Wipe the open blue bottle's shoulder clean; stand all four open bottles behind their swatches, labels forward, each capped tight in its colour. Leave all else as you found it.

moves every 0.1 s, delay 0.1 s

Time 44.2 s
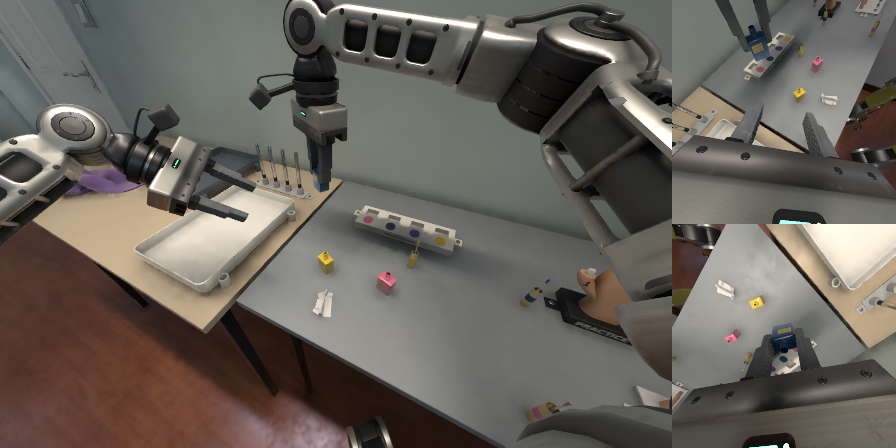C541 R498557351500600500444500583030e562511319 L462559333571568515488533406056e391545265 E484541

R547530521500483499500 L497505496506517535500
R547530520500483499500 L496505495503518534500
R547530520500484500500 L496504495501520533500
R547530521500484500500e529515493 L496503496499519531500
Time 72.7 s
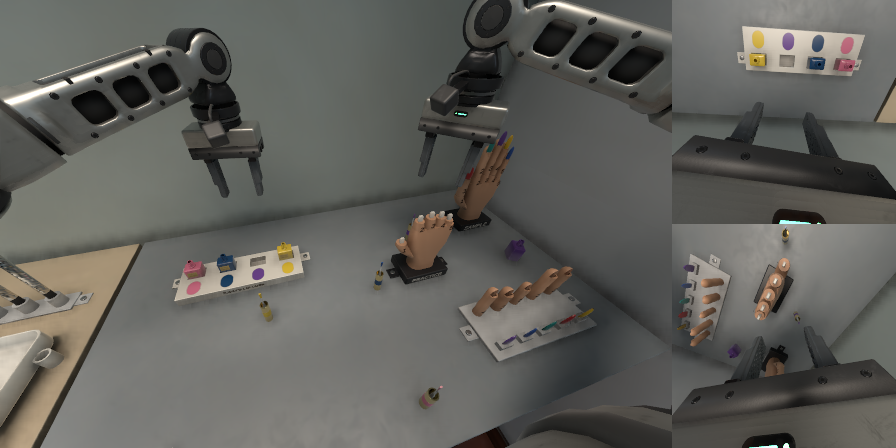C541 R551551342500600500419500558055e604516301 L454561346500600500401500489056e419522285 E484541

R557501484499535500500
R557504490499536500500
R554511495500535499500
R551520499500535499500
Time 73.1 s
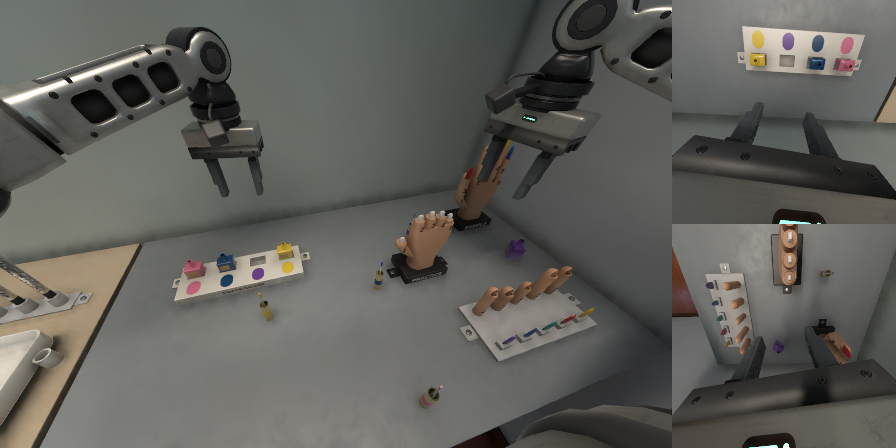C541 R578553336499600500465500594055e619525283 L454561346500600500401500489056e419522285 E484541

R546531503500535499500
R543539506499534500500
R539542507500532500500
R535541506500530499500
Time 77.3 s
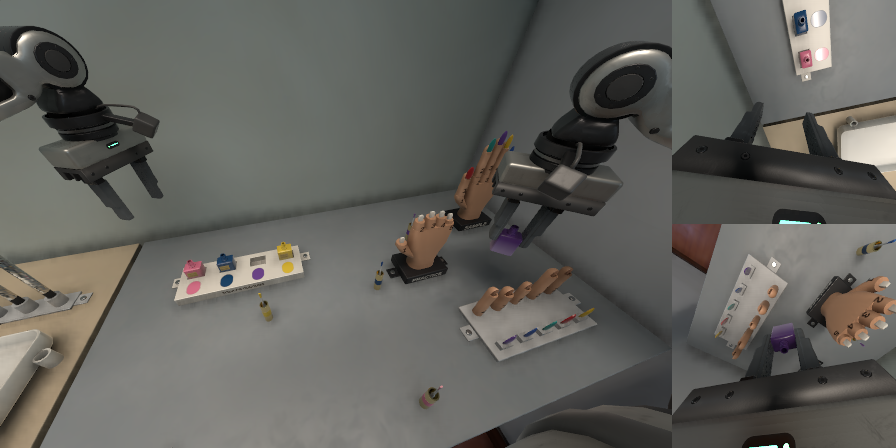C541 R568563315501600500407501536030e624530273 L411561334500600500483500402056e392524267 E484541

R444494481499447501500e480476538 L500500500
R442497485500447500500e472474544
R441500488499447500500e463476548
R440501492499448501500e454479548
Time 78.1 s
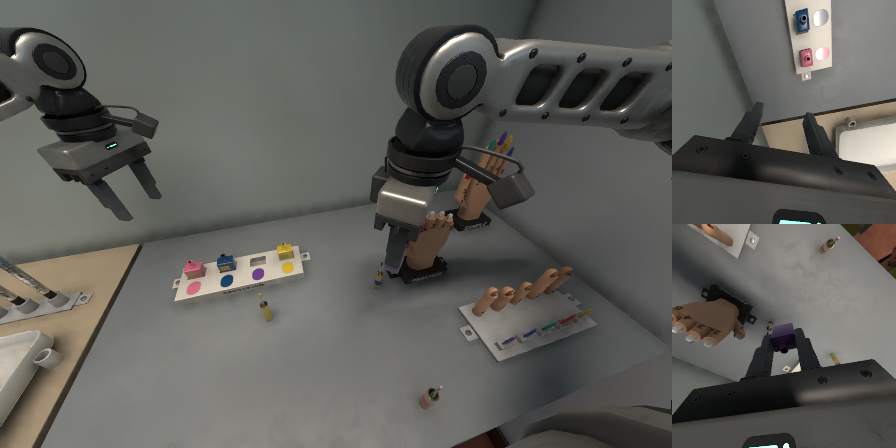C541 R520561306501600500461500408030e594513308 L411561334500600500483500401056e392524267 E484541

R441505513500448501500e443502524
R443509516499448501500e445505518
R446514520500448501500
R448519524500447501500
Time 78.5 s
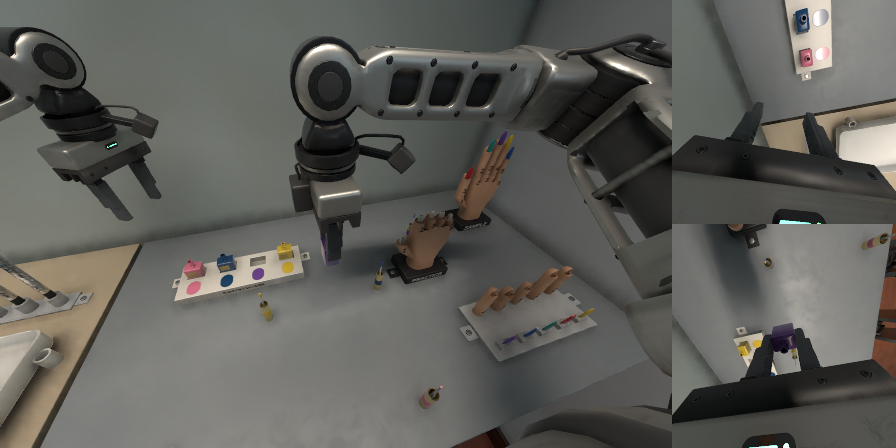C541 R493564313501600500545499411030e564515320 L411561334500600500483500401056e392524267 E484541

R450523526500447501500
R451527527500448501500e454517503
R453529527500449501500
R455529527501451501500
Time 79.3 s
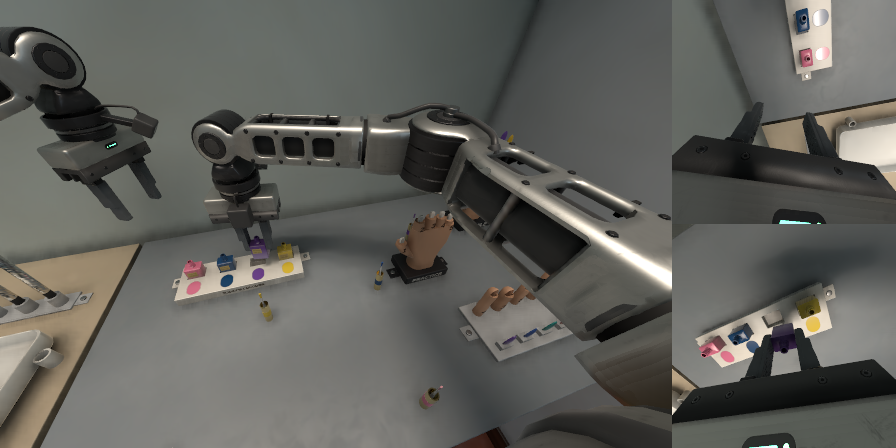C541 R461584331501600500599499515030e533528319 L411561334500600500483500401056e392524267 E484541

R491511506500491501500
R497506503
hold
R500501500
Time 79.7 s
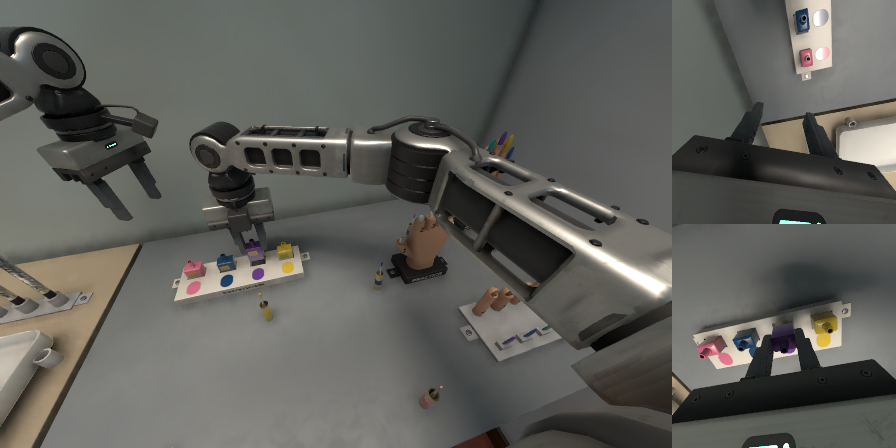C541 R457588333500600500596500527030e528531318 L411561334500600500483500401056e392524267 E484541

R500501500
hold
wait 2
R500501500
R499502500
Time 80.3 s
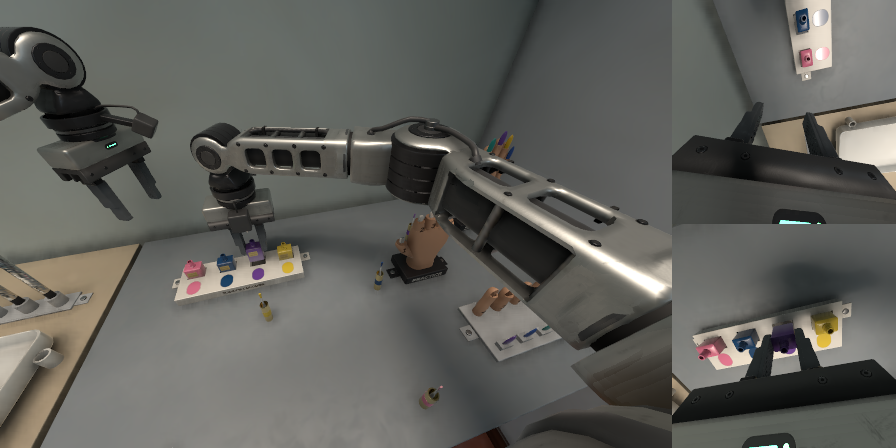C541 R457588333500600500596500527030e528531318 L411561334500600500483500401056e392524267 E484541

R499505500500499500500
R500507499
R500508499e499499501
R500507500e499499500
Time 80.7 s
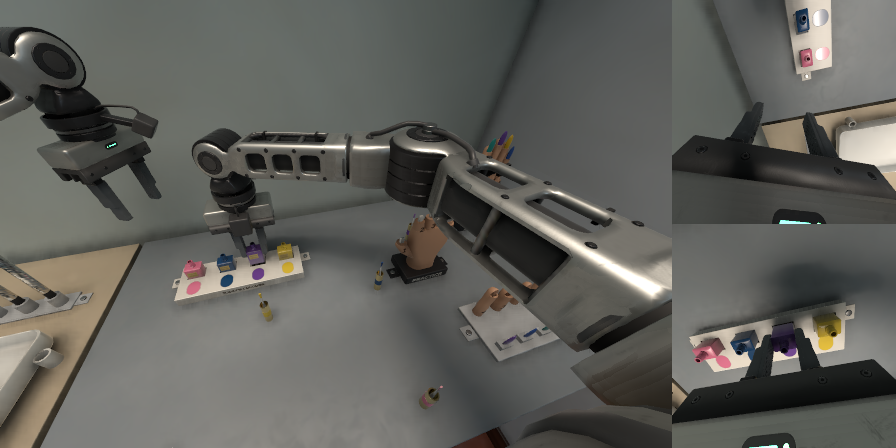C541 R457590332500600500596500528030e528532318 L411561334500600500483500401056e392524267 E484541

R499505500
R500506500
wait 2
R500508500
R500511500
R500515500
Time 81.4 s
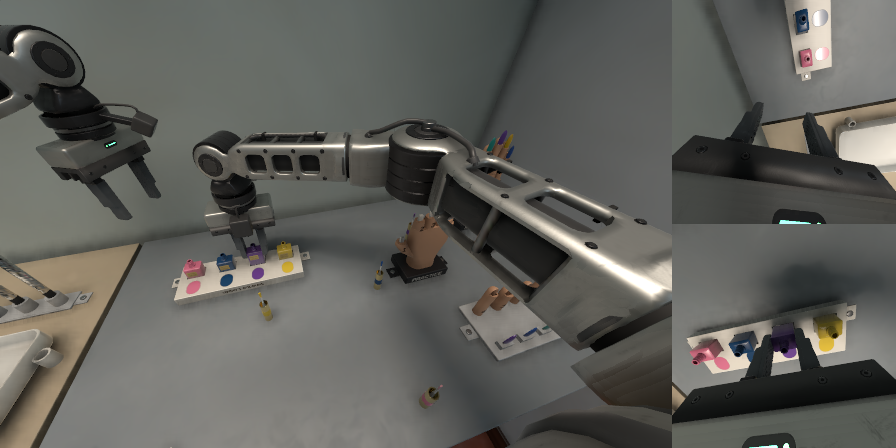C540 R457591333500600500596500528030e527532318 L411561334500600500483500401056e392524267 E484541

R500520500
R500524500500500499500
R500525500
R500522500
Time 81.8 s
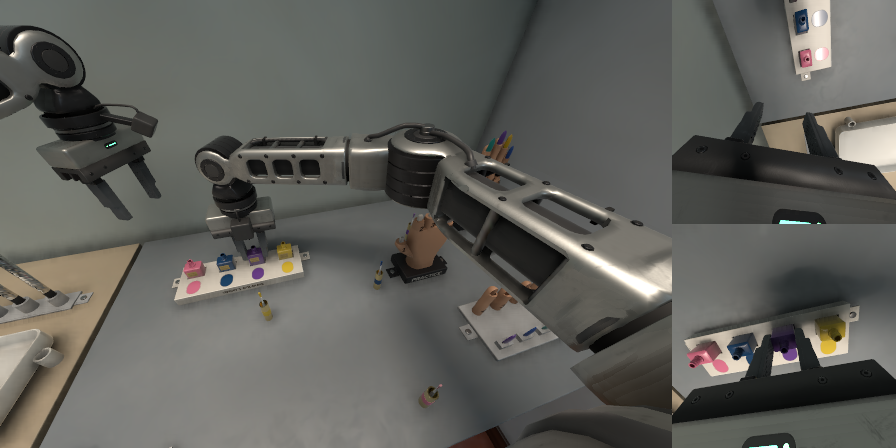C540 R457593333500600500596500528030e527533318 L411561334500600500483500401056e392524267 E484541

R500521500
hold
R500522500
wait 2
R500516500
R500511500
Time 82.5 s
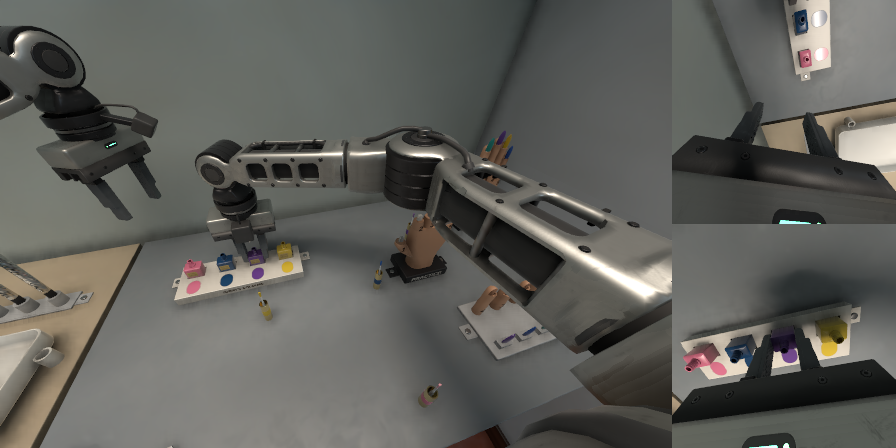C540 R457594333500600501596500528030e527534318 L411561334500600501483501401056e392524267 E484541

R500506500
R500502500499499500517
R500501500
hold
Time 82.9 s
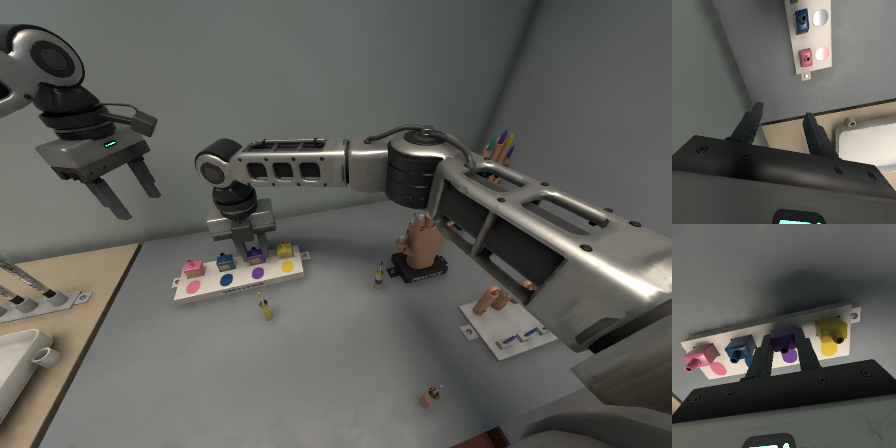C540 R457593333500600501596500528035e528533318 L411561334500600500483500401056e392524267 E484541

hold
R500498500
R500492500
R501483498500501500500
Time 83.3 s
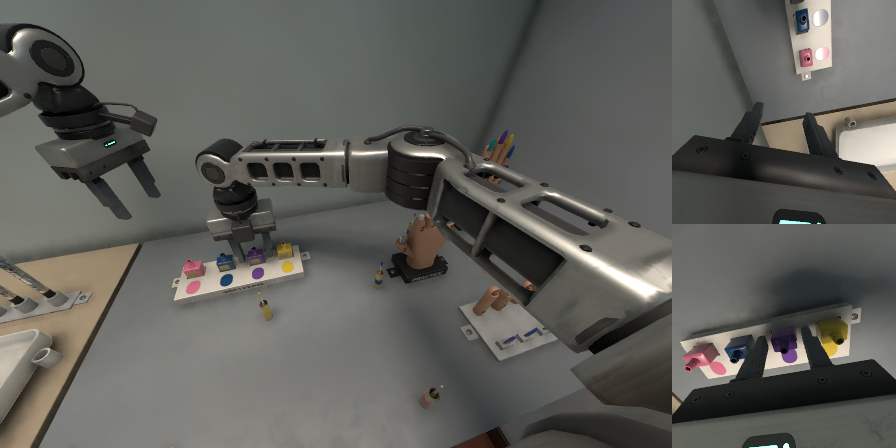C541 R457593333500600500596500528047e528533318 L411561334500600500483500401056e392524267 E484541

R504474490500502500500
R508468481500504500491
R513470467500507500500e516479504
R518476457500509500500
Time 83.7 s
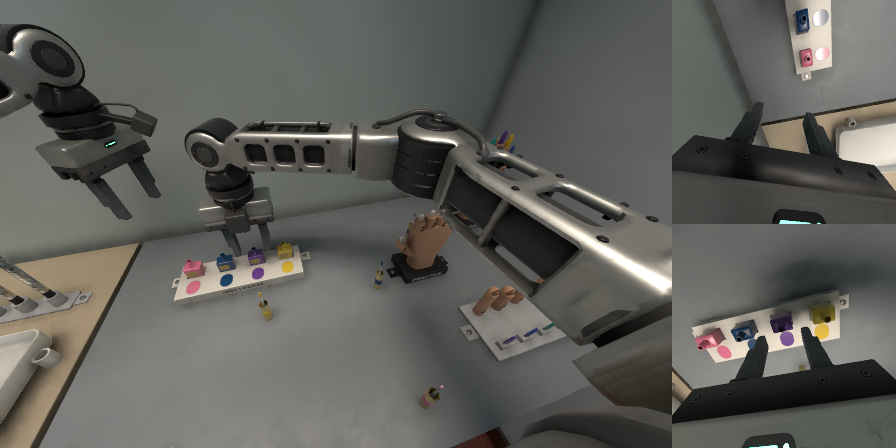C541 R459582327500600500597500524038e532526319 L411561334500600500483500401056e392524267 E484541

R520482452499509500500
R519487453499509500500
R516495463499508499500
R511502474499506499500
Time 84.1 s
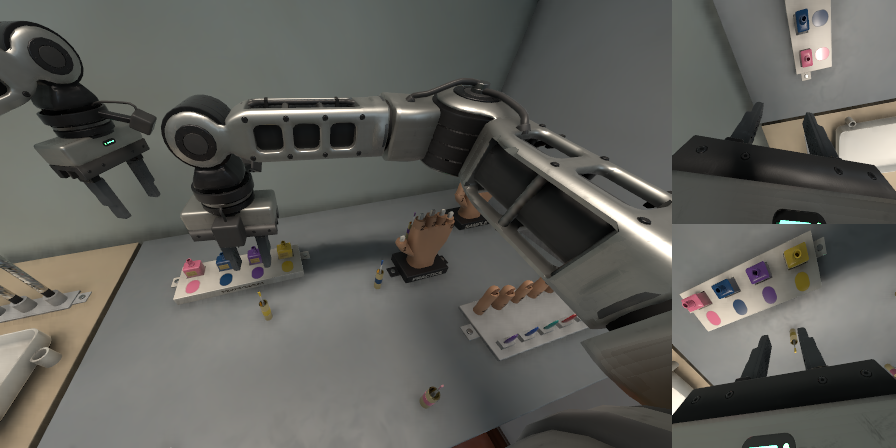C541 R466574310499600501599501513038e538522320 L411560334500600500483500401056e392524267 E484541

R506505486
R502506495
R500504499
hold
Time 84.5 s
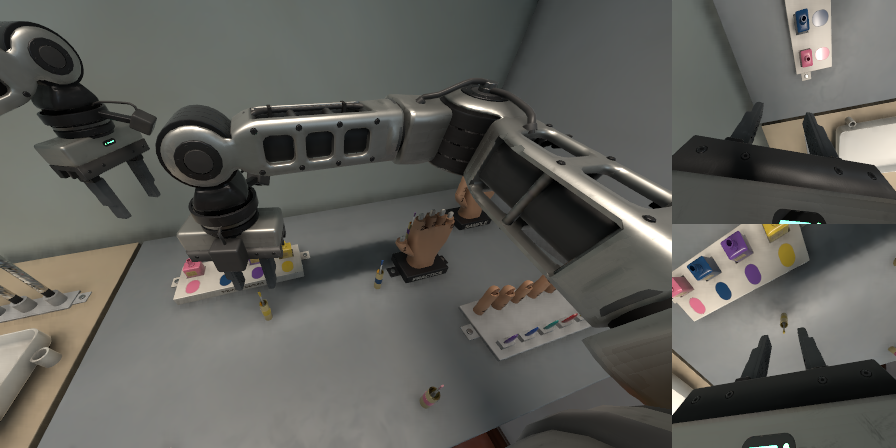C541 R470575303500600500600500507038e540522320 L411560334500600500483500401056e392524267 E484541

hold
hold
R500505500
R500512499
R500522499
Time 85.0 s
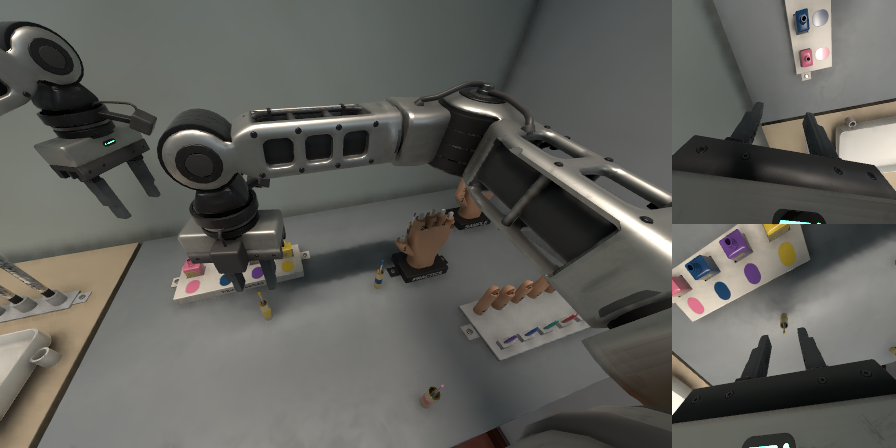C541 R470576302500600500600500507038e539523321 L411560334500600500483500401056e392524267 E484541

R499529499
R499531499
R500528499
R500520500
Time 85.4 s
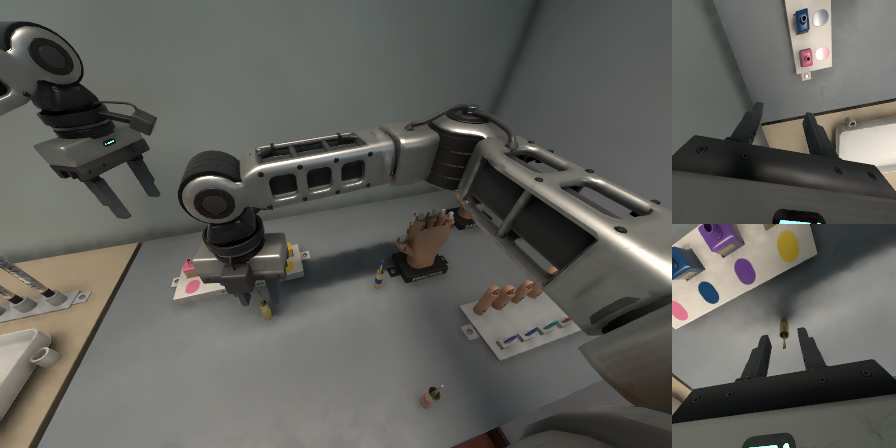C541 R469587302500600500600500508038e539529321 L411560334500600500483500401056e392524267 E484541

R500511501
hold
R500501500
R500500500500500500462
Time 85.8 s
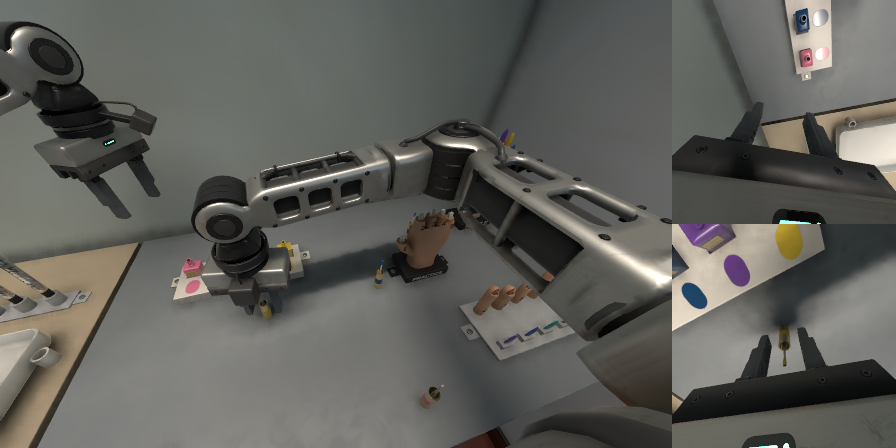C541 R469593302500600500600500507038e539532321 L411560334500600500483500401056e392524267 E484541

hold
hold
hold
hold
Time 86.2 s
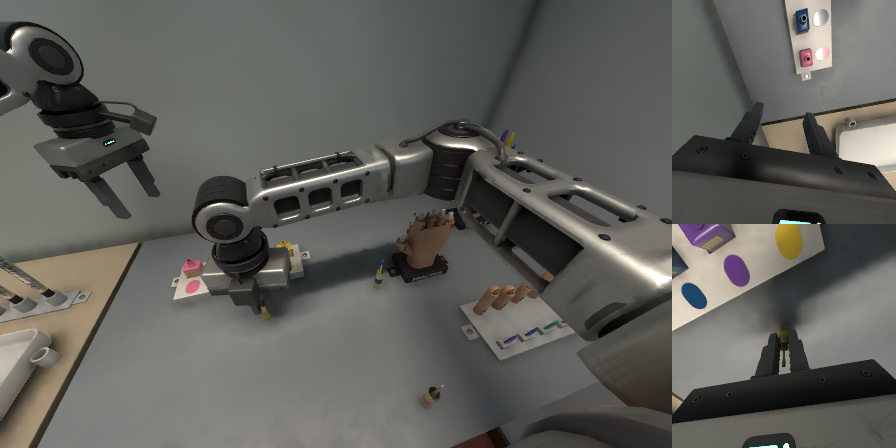C541 R469593302500600500600500507013e539532321 L411560334500600500483500401056e392524267 E484541

hold
R500492500 L506497501500499496500
R501483501500500501500 L514494501501498491478
R506471502499499506500e519487503 L524489502502496485500
R512464504497499511500e535486504 L534485503504494479500
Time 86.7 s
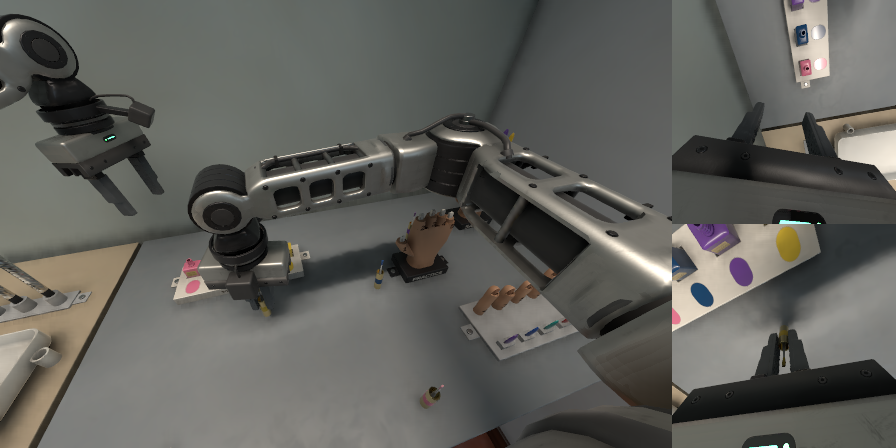C541 R470588302499600500600501508013e539531321 L415558334509600501486503401039e392524267 E484541

R521460508495498518500 L543480504505492473500
R528460511494497525500 L548477505505492469500
R531459514493496530500 L551474505505492467500
R531459517492496531500 L551474505504492467500e495517495
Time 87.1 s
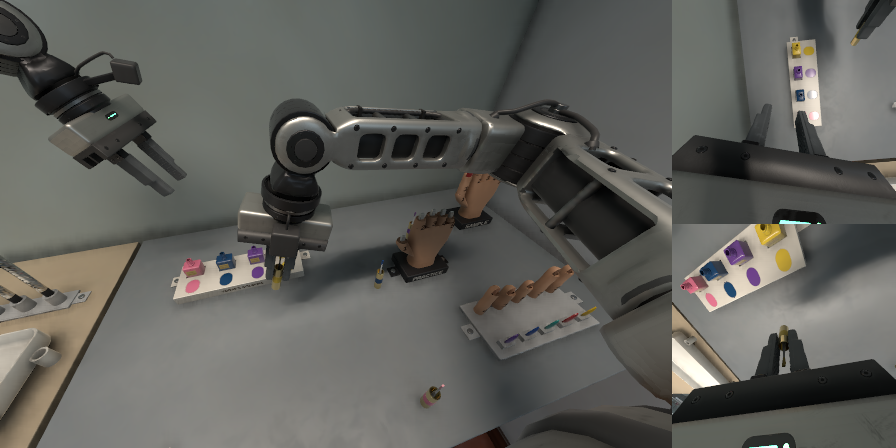C541 R481569307463593490592537510013e572530320 L436548337551585513502514401034e390530266 E484541

R527458523492496531500 L549473505503492467500
R522456528493496532500 L549472505502493466500
R516455533494497533500 L548472504502495465500
R510454537494498533500e522516483 L547471504501496466500
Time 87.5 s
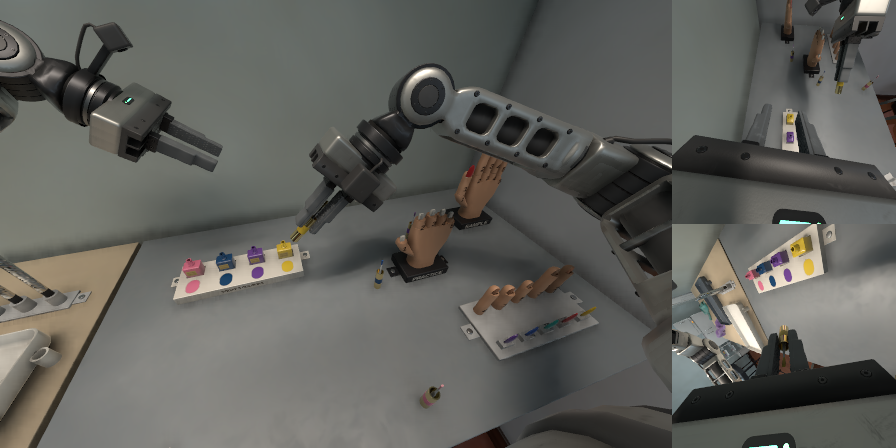C541 R490553316431569480569572510013e592536311 L455538339580555522517513402034e390536265 E484541

R503454541494498533500e508516492 L545471504501496467500
R499455543495498533500 L543473504501497469500
R495459542496499531500 L536480504500498475500
R494464539496500528500e474529510 L528485504500498482500
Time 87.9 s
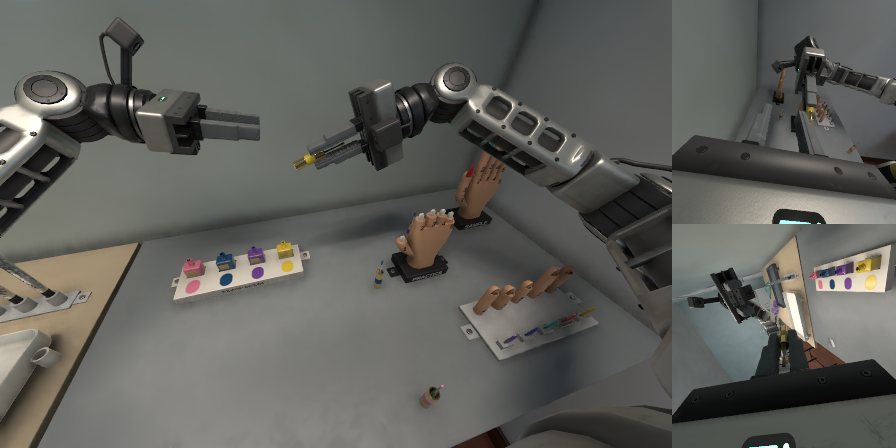C541 R491531335406523473523597504013e595546308 L475525340596510527526502404034e395551267 E484541

R495473529497500521500e472528509 L518490503500498489500
R497483518497500514500e477522506 L511496502
R498492509499500507500 L505499501501500498500
R499498503
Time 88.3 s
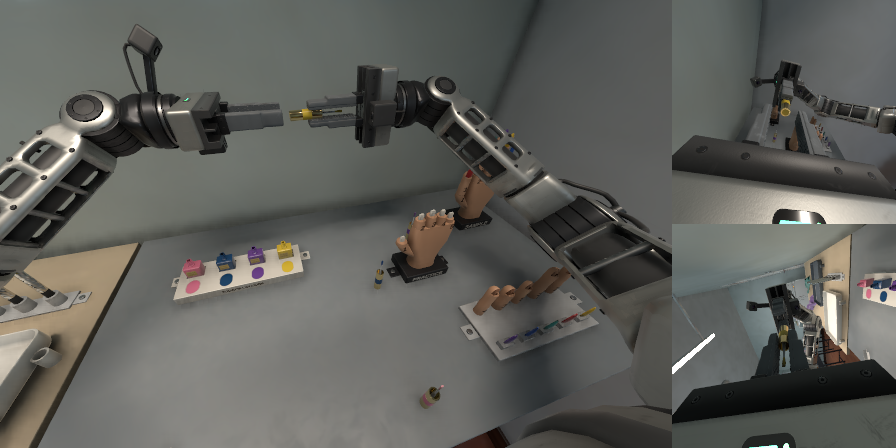C541 R490523344404500473500600500013e586555311 L481523341596500528528500404034e398555268 E484541

L500500500500500500500
hold
hold
L502501501
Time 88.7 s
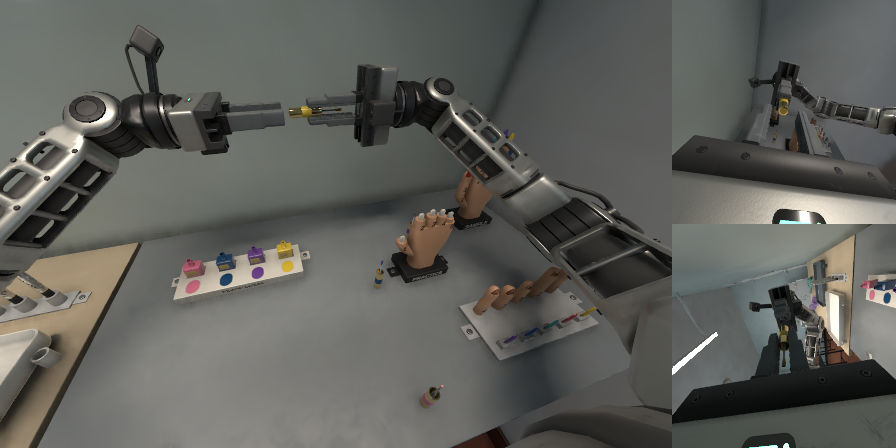C541 R490523344404500473500600500013e586555311 L481523341596500528528500404034e398555268 E484541

L506500502
L512500504
L516500506
L515500505
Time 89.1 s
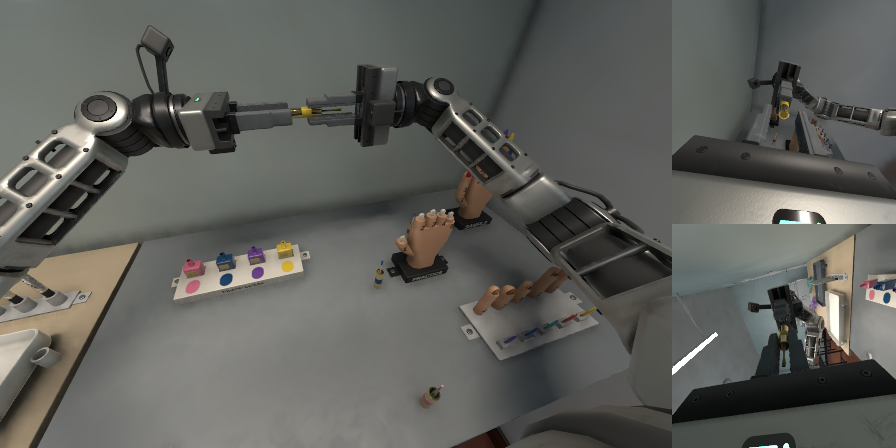C541 R490523344404500473500600500013e586555311 L484523343596500528528500404034e400555270 E484541

L511499503
L506500502
hold
hold
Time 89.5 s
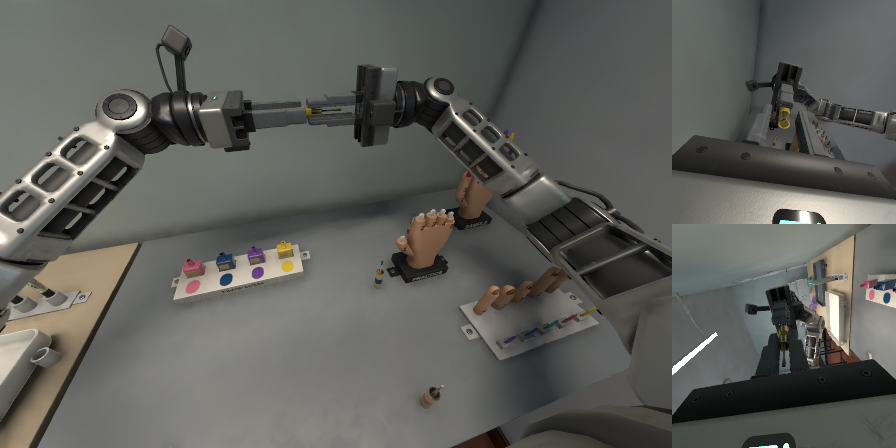C541 R490523344404500473500600500013e586555311 L488523344596500528528500404034e403554272 E484541

L499500500500500500466
hold
hold
hold
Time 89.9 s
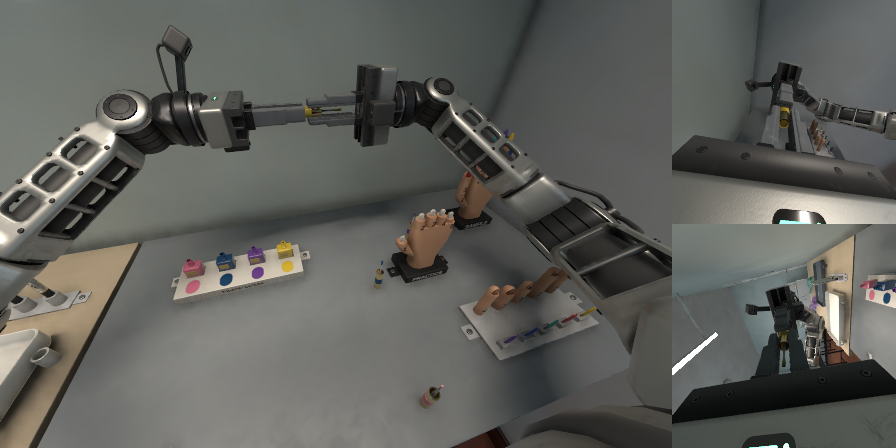C541 R490523344404500473500600500013e586555311 L488523344596500528528500404013e403554272 E484541

R500500500500500500531
hold
L500500500
hold
hold
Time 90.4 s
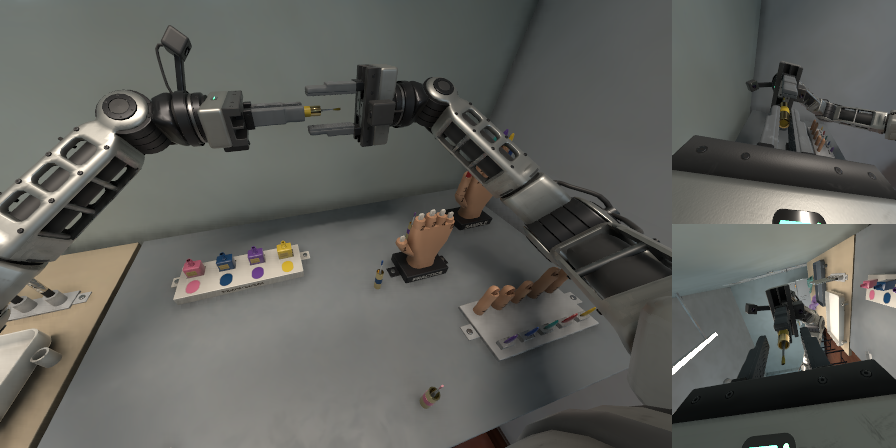C541 R490523344404500473500600500044e586555311 L488523344596500528528500404013e403554272 E484541

hold
R505505501500500495500e501499500 L499505500499500505500
R511512502501500490493e503498499 L498511499497500510500
R520521503503501482500 L496518498494500517500
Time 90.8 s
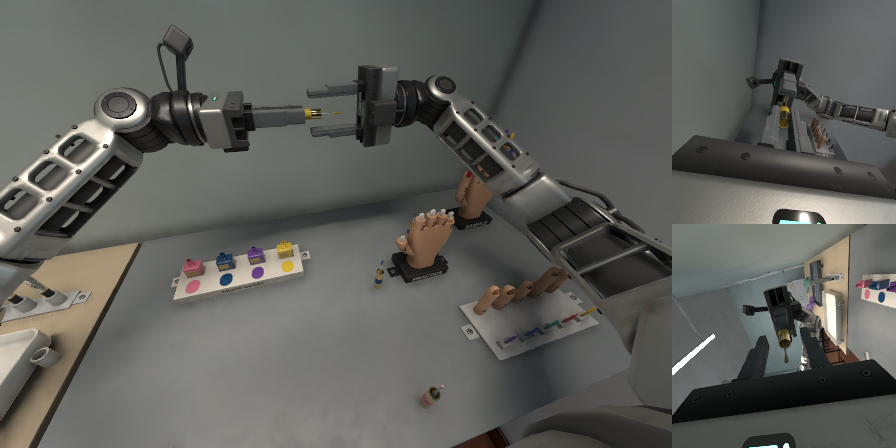C541 R491524344404504473505600500043e586555311 L488524344596505528528500404013e402553272 E484541

R528529505504501476500 L495525496492500524500
R536533506505501471500 L492530496491500529500e493460503
R539537507505502468500 L490532495490500531500
R541537507505502467500 L489532495490499532500
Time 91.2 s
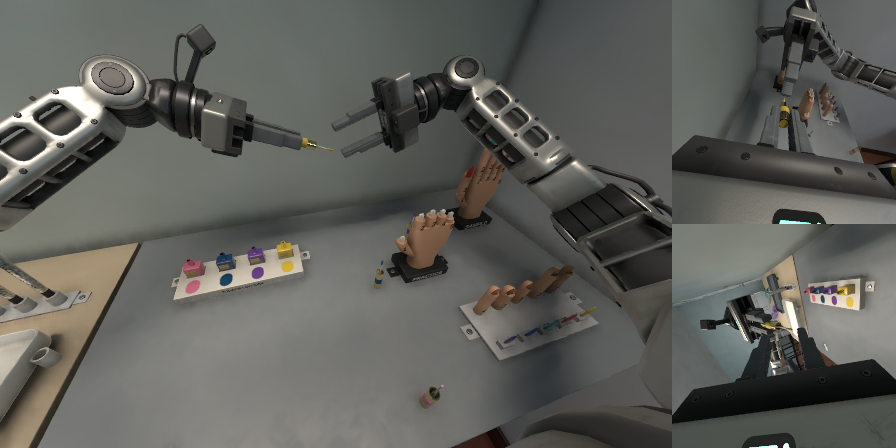C541 R504537347412540476540592506037e591549310 L485535342588541525528499404013e399541273 E484541

R542537508505502467500 L489532495490499532500
R542536508506503467500 L488531495490499532500
R542536508506504467500e506485498 L487530495490499532500
R543535508507504467500e506485498 L486529494490499532500
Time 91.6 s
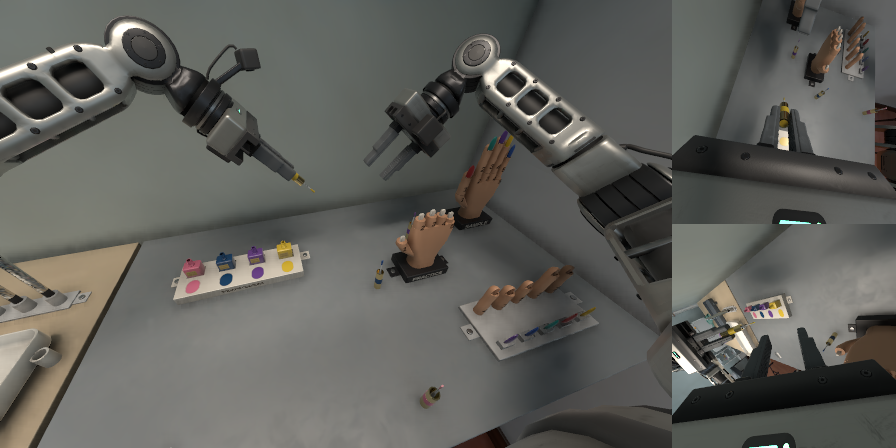C541 R521552350440578484578562510037e596541309 L480549340559579517531498405013e403527277 E484541

R544534508507503467500 L486529494491499531500
R543533508507503469500 L487528494491499530500
R538531507506503472500 L488526495492499528500e530485512
R530528505505503478500 L491524496494499521500
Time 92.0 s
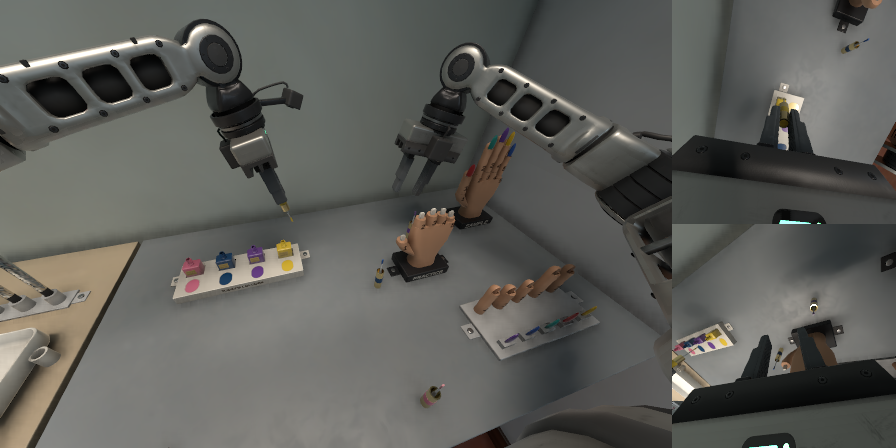C541 R540566353481598495598519509037e598536308 L474560338518598505533499406013e414518282 E484541

R520523504504502485500 L493520497496500514500
R510516502502501492500 L496514498498500507500
R504509501 L499507500
hold
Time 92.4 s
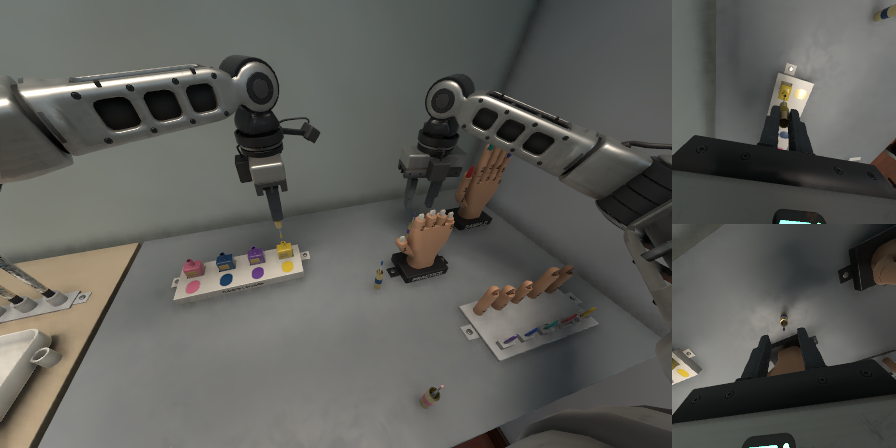C541 R547575355500600500600500507037e598537307 L472568337499600500533500406013e421517285 E484541

R500501500 L501501500
hold
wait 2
L501501499
L502503499
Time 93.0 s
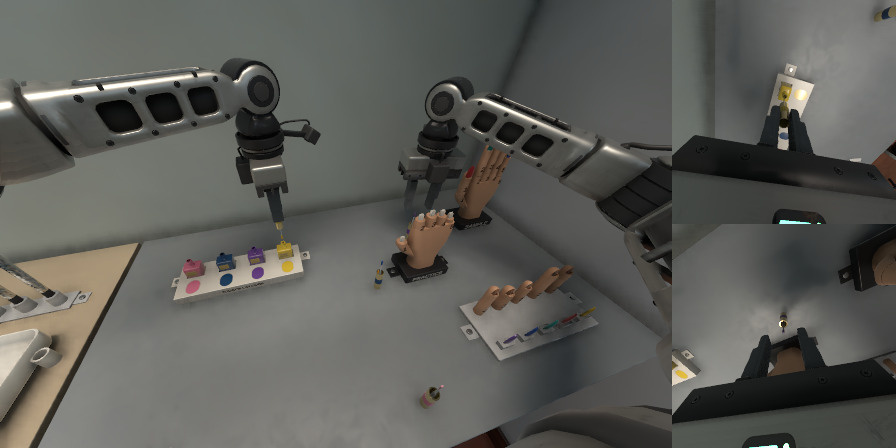C541 R547576355500600500600500507037e599538307 L472569337500600500533500406013e421517285 E484541

L501506499
L501508499
L500511500
L500513500
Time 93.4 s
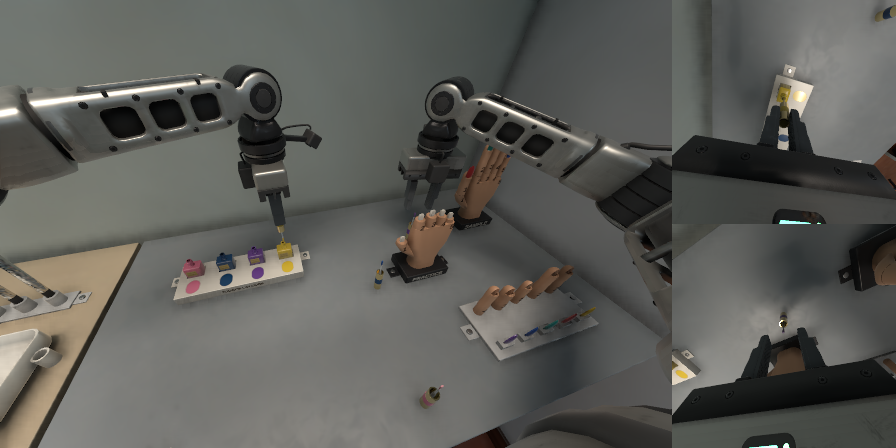C541 R547576355500600500600500507037e599538307 L472571336500600500533500406013e421518286 E484541

L500518500
L499523500
L499525500
L498524500
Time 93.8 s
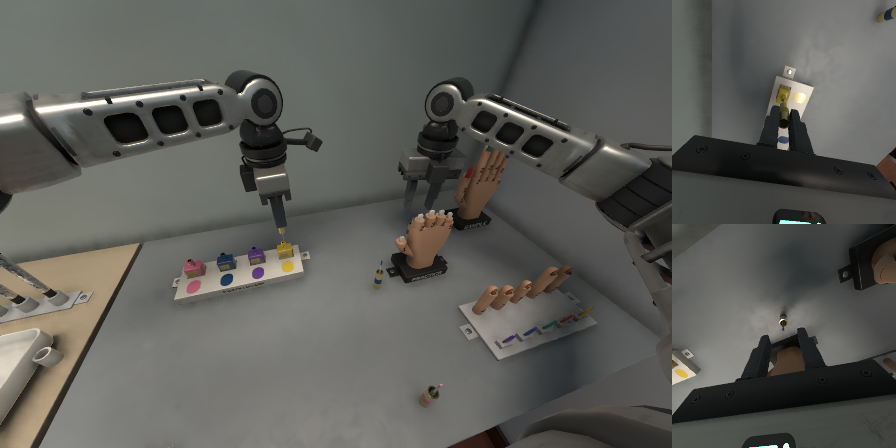C540 R547576355500600500600500507037e598538308 L473572337500600502534502406013e421519286 E484541

L498525500
hold
R499501502
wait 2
L498515500
L498505500
L498499500498500501500
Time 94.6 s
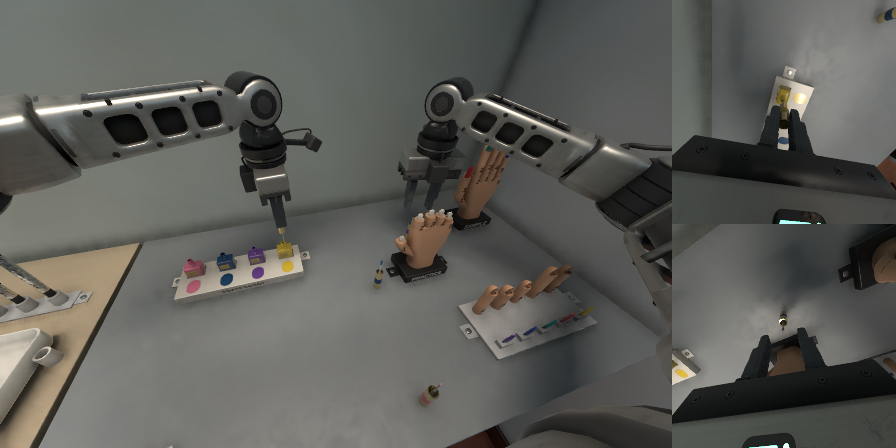C540 R547576355500600500600500507037e598538308 L473572337500600502534501406013e421519286 E484541

L498494500
L500491500
L501493500
hold
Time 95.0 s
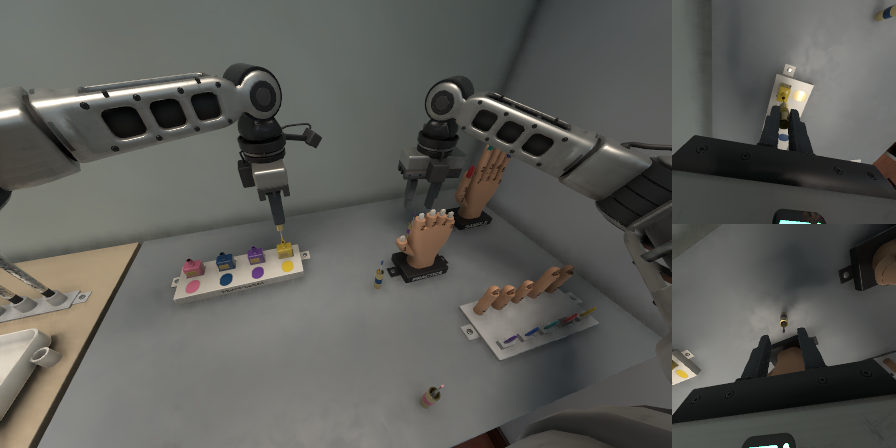C541 R547576355500600500600500507037e598538307 L472570336500600500534500406013e421518286 E484541

hold
hold
L498501500e499497499
L497502500
L498505500
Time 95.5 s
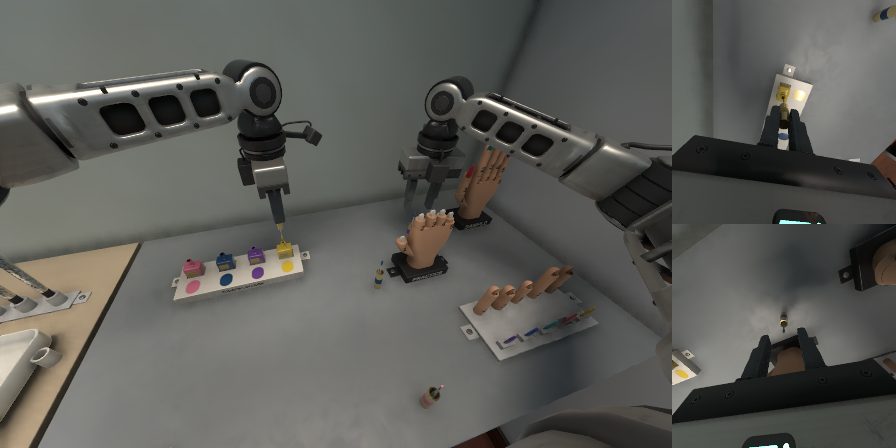C541 R547576355500600500600500507037e598538307 L472569336499600500534500406013e421518286 E484541

L500508500
L500508500
L500507500
hold
